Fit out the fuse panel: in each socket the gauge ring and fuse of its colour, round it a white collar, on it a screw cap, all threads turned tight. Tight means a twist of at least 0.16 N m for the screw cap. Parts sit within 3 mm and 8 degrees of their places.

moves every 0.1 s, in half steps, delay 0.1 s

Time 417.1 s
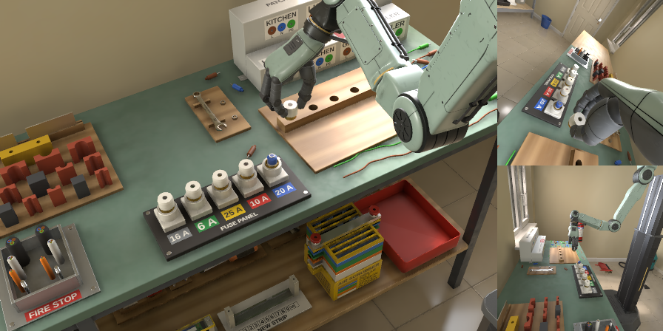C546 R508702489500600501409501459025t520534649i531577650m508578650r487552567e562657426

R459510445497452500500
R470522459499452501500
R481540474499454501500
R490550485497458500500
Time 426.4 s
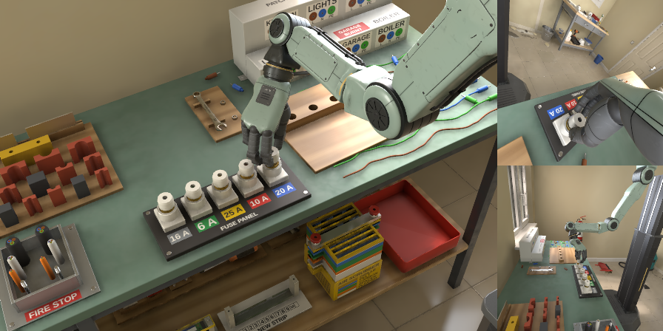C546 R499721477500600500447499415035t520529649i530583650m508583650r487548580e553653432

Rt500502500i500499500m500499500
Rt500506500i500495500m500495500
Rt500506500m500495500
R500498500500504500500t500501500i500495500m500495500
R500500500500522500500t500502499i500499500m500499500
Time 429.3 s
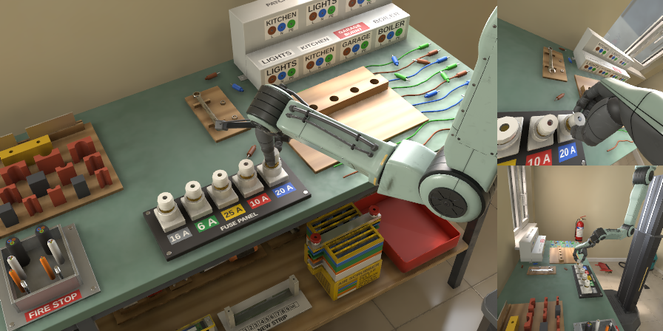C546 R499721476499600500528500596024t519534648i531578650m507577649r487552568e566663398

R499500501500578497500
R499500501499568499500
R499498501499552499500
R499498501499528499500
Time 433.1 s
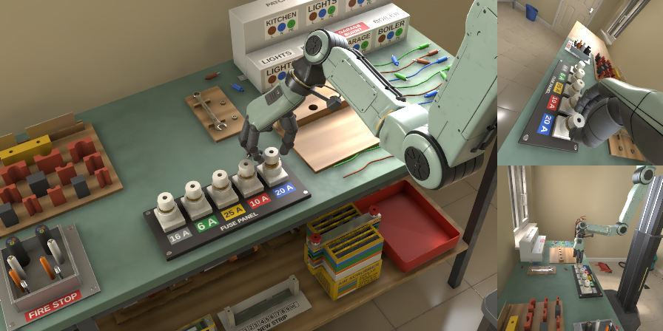C546 R499720477500600500406500465035t520529649i531583650m508583650r487548579e564660415

R500502500499408499500
R500502500499418499500
R500502500499438499500
R500500500499462499500
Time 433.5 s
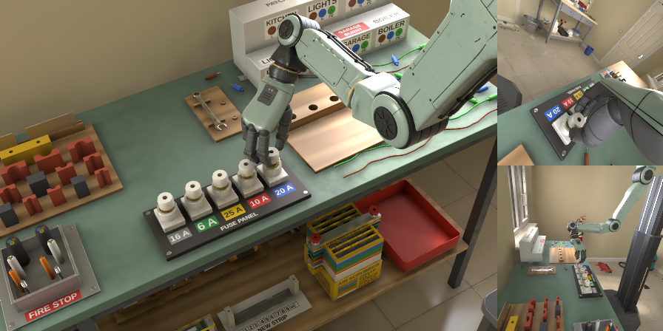C546 R499721477499600500443499418035t520529649i531583650m508583650r487548579e554654430

R500498500500484497500
hold
hold
hold
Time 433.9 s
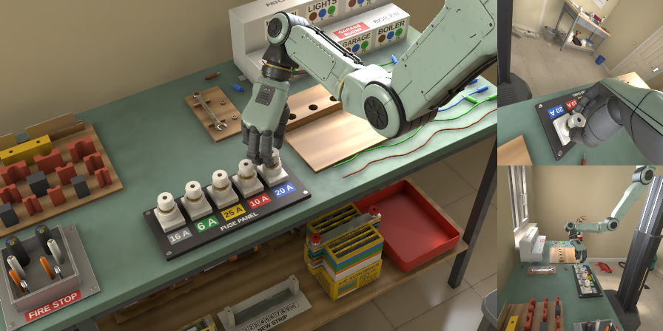C546 R499721477500600500449500414035t520529649i531583650m508583650r487548579e552653432

Rt500504500i500496500m500497500
Rt500506500i500494500m500495500
Rm500495500
R500500500500504500500t499500500i500494500m500495500
R500500500500522500500t500502500i500498500m500499500
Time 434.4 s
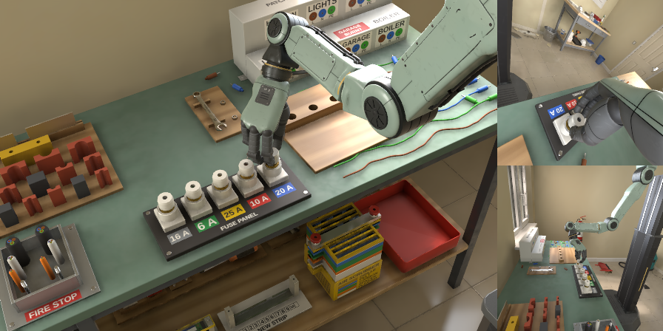C546 R499721477500600500448500414028t520532649i531579650m508579650r487548579e552653432

R500502500500544500500t501510498i499495499m500497499r500500499
R500502500501566501500t502518495i498493497m499494497r500500496
R503502500501584501500t503523493i498490496m499491496
R501502499501590501500t502521494r500500496
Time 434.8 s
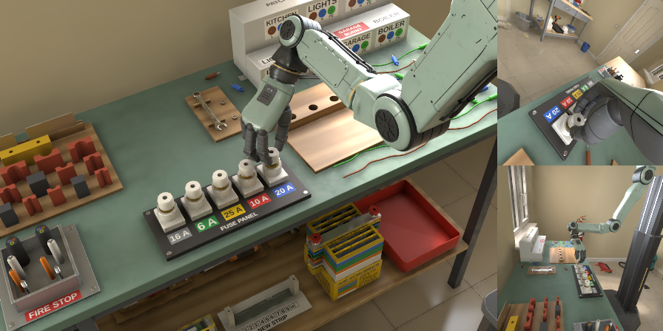C546 R499721477501600500419500441025t519534649i531578650m508578649r487548577e561659421

R499500499500588500500t502521494i499488497m500491497r500500497
R499500499500584500500r500500497
R499500499501576501500r500501497
R500500497501570501500
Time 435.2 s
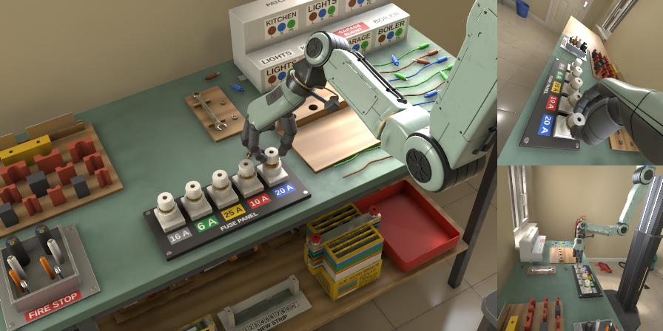C546 R499721477501600499400501502024t519534649i532577650m508578649r487549573e569663404

R499500499503566500500r500501497
R499500499503560500500
R499500499503556500500t503521494r500501497
R499502499500554500500
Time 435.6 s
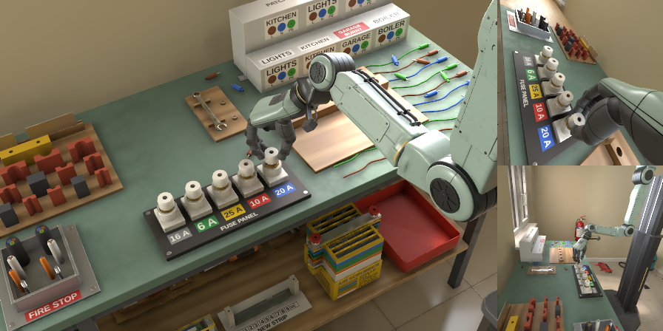C546 R499721476500600500412500548024t519534649i532577650m508578650r487550569e574664393

R500500500500550500500
R500500500501550499500t504521494r499501499
R499500499501550499500
R499500499501550499500
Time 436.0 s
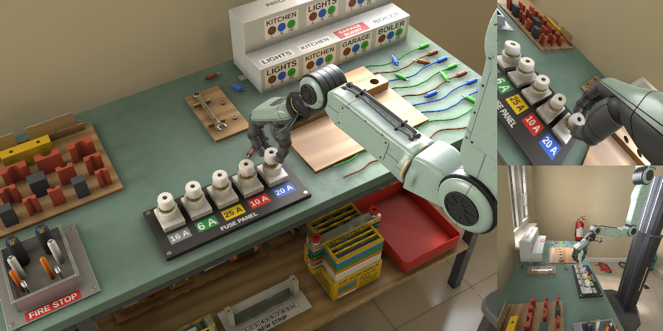C546 R499721476500600499438501578024t519534649i532577650m508578650r486551567e577664390

R500502500500550500500
R499502499500550500500
R499500499501552499500
R500500500500558500500
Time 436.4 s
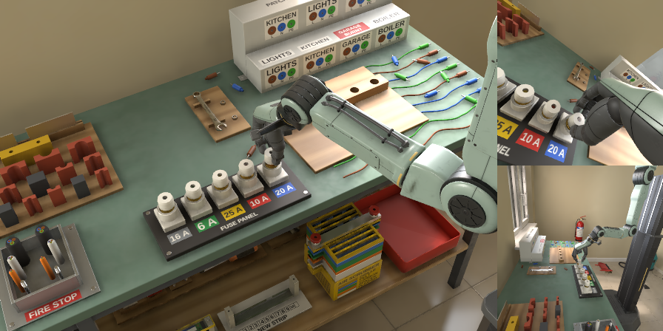C546 R499721476500600500472500596024t520534649i532577650m508578650r486551567e576664392

R500502500500562500500
R497500500499564499500
R497500500499570499500
R499502501499574499500
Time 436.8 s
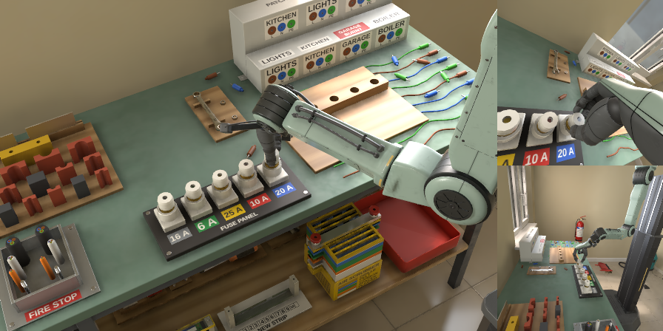C546 R499721476499600500519500598024t520534649i532577650m508578650r486551567e567663398

R499502501499576499500
R499500501499566499500
R499500501499550499500
R500500500499526499500
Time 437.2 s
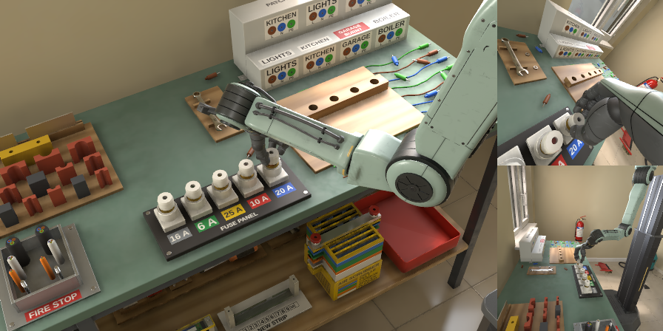C546 R499721476499600501566500575024t519534649i532577650m508578650r486551567e554661405

R500500500499508499500
hold
hold
Rt502515496i498492498m500494498
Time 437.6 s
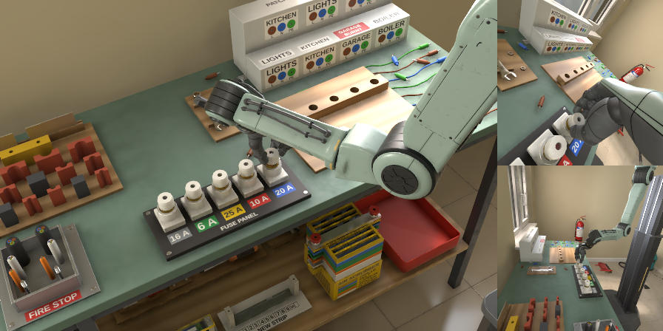C546 R499721476500600500571500570024t520534649i532577650m508578650r486551567e553660406

Rt501504499i499498499m500498499
R500500500500502500500t500499500i500501500m500501500
hold
Ri500501500m500501500
R500500500500496500500t500499500m500501500
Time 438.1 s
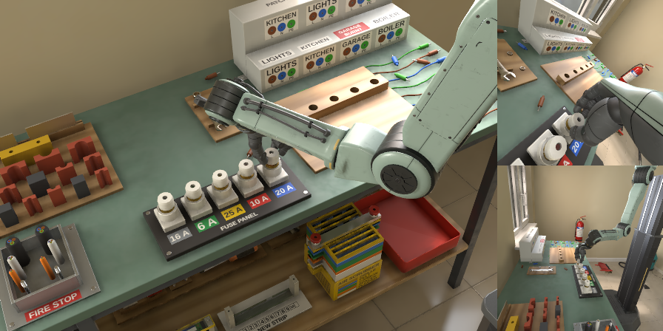C546 R499721476500600500572500570028t519532649i532579650m508579650r486551567e553660406

R500500500500478500500t500497500i500503500m500503500
R500498500500456500500t500496500i500504500m500504500
R501496499500438500500r500500501
R503496500499426501500t500499500m500501500r500498506
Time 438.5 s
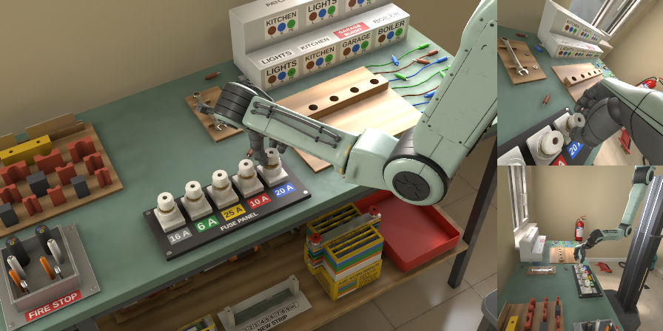C546 R498721476500600500548500588036t519528649i532583650m508583650r486551567e560662402

R503496500499424501500i499500500r501497508
R501498499501430501500t500501500r501497508
R500500500501434501500r500499506
R500500500501438501500r500500504
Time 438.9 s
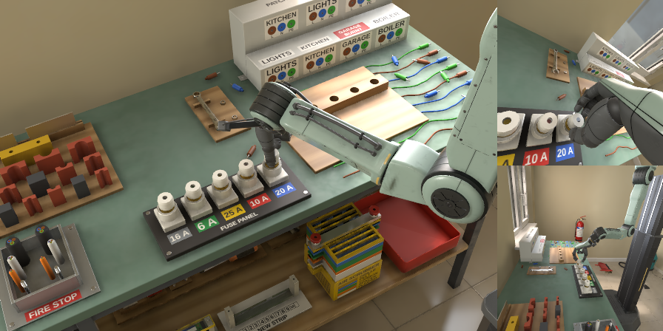C546 R499720476501600499495501600035t519529649i531583650m508583650r487548577e573664394

R501500501500442503500
R501500501500446503500
R500500500501450501500r500500501
R500500500500450500500
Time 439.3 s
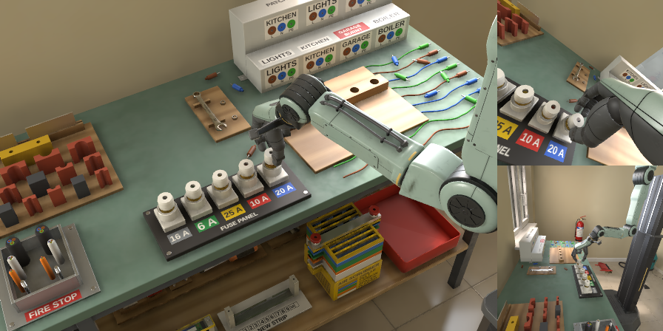C546 R499720476500600500454500589035t519529649i531583650m508583650r487548579e577664390

R500500500499450501500
R501500501499452501500
R501500501500452500500
R501500501500450500500
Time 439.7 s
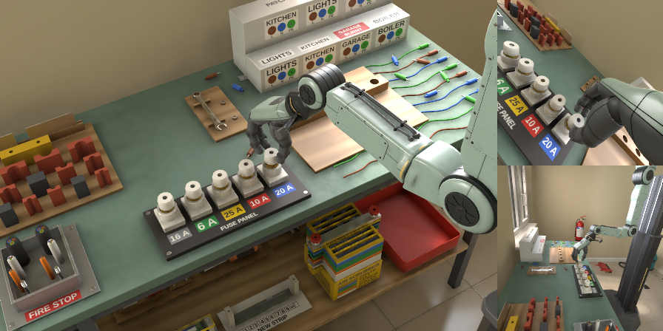C546 R499720476500600500425500566035t519529649i531583650m508583650r487548580e576664391

R500500500500448500500
R500500500500446500500
R501500501500442500500
R501500501500436500500
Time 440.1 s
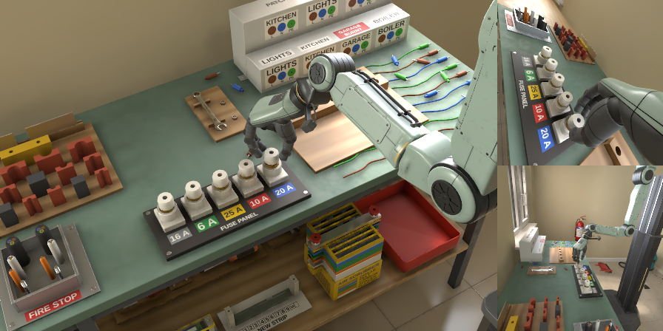C546 R499720476500600500404500529035t519529649i531583650m508583650r487548580e572663398

R499500501499432499500
R499500501499426499500
R500500503497420500500
R501500501497416500500
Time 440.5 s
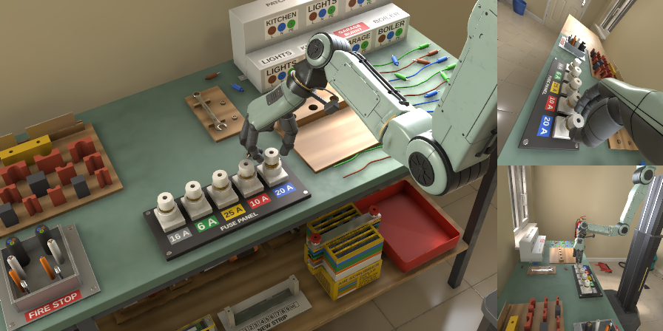C546 R499720477500600500404500474035t519529649i531583650m508583650r487548580e565661413

R500502500499410499500
R500502500500408497500
R499500501499422499500
R500500500499442499500
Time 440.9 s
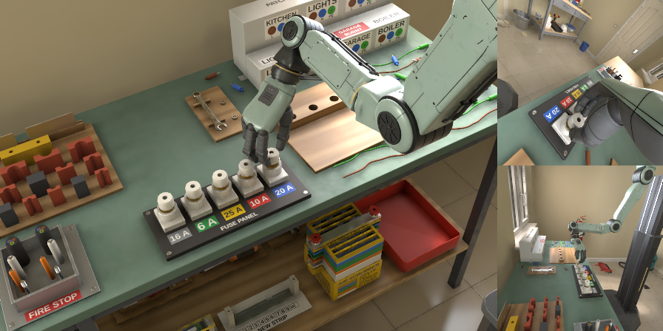C546 R498721477499600500439499421035t519529649i531583650m508583650r487548580e555654429

R501500499500468497500
hold
hold
hold
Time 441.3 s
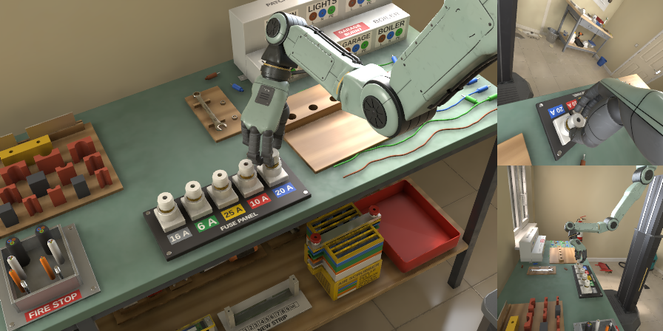C546 R499721477500600500451500413035t519529649i531583650m508583650r487548580e552652432

Rt500502500i500498500m500499500
Rt500506500i500494500m500495500
hold
R500500500500504500500t500501500i500494500m500495500
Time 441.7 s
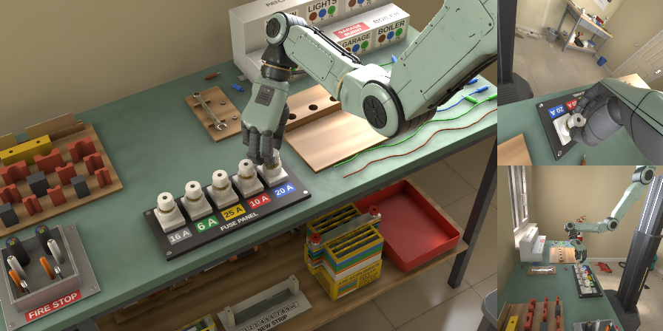C546 R499721477500600500451500413028t519532649i531579650m508580650r487548580e552652432

R500500500500520500500t500502500i500498500m500499500
R500502500500540500500t501510497i499495498m500497498r500500499
R501502501500566500500t502518495i499493497m500494497r500500496
R500502500501588501500t503522494i498490497m500491497
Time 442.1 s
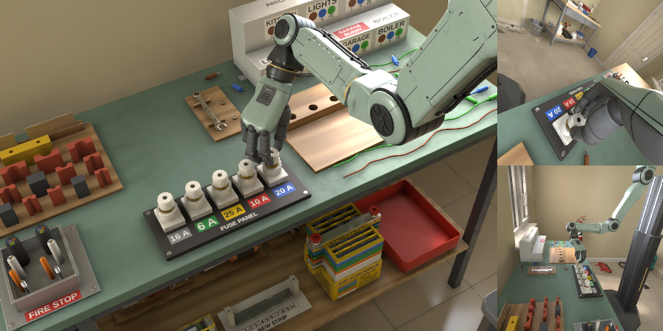C546 R499721477501600499427500432025t519534648i531578650m508578649r487548578e557656426

R501500499501592501500r500500496
R500500497501588501500r500500497
R499502499501584501500i498489497r500500497
R499502499501576501500m499491496r500501497
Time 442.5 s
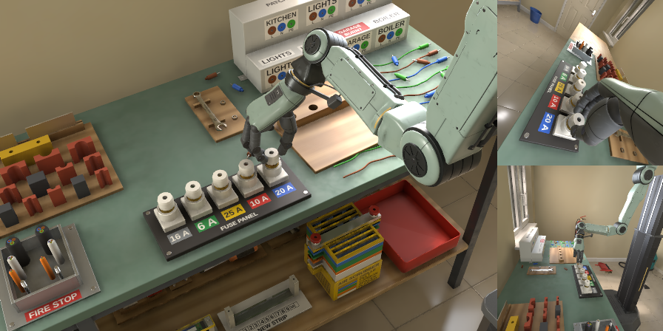C546 R499721477500600499400500493024t519534649i531577650m508578650r487548573e567662408

R499500499501570499500
R499500499501564499500r500501497
R500502500503560500500
R500502500503556500500m500492497r500501497
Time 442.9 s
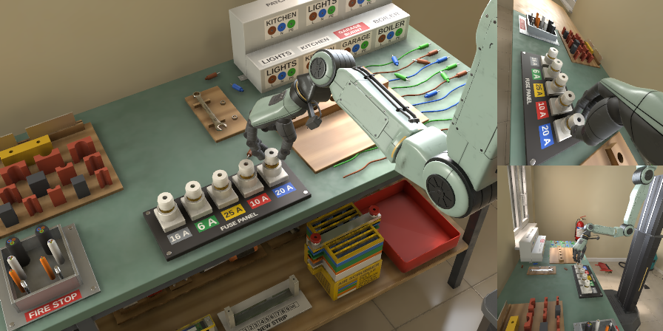C546 R499721476500600499409501542024t519534649i531577650m507578649r487549570e573663395

R500500500501554501500
R500500500501552501500
R500502500501550499500r500502499
R500500500501548499500
